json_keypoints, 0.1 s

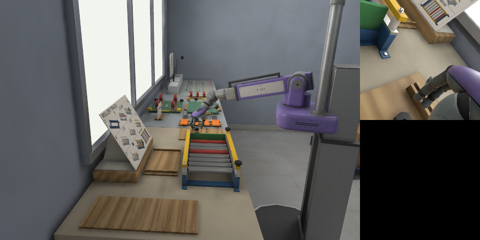R 629 -5 65, 0 0 -100, 75 66 0, 43, tips 15 18 122, 24 76 123, 6 77 123, -9 32 79, -18 32 70. Base. Camera 220 1639 633, 29 -91 -29, -95 -31 1
{"arm": {"points": [629.2, -4.2, 184.8, 605.6, -25.7, 64.8, 653.2, 16.2, 64.7], "thumb": [14.7, 18.0, 122.1], "index": [23.5, 76.4, 122.8], "middle": [6.3, 76.6, 122.7], "ring": [-8.6, 31.7, 78.6], "little": [-17.9, 32.4, 70.1]}, "base": [0.0, 0.0, 0.000]}

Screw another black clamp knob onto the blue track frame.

{"arm": {"points": [629.0, -3.8, 179.8, 605.4, -25.3, 59.9, 652.9, 16.5, 59.8], "thumb": [14.6, 17.4, 121.7], "index": [23.5, 76.0, 122.8], "middle": [6.3, 76.5, 122.7], "ring": [-8.6, 31.6, 78.0], "little": [-17.7, 32.6, 70.7]}}
